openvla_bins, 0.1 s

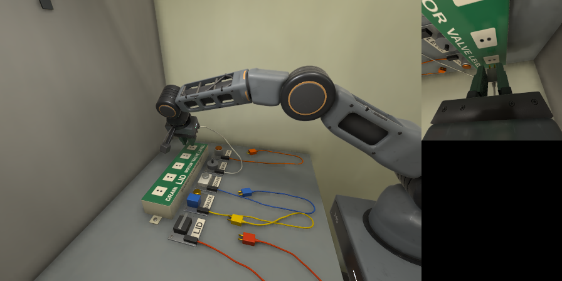R -79 -4 689, 17 56 81, -96 -11 27, 20. Base. Camera 424, -4 -88 -48

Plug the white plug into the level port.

128 129 129 128 128 128 0 128 128 128
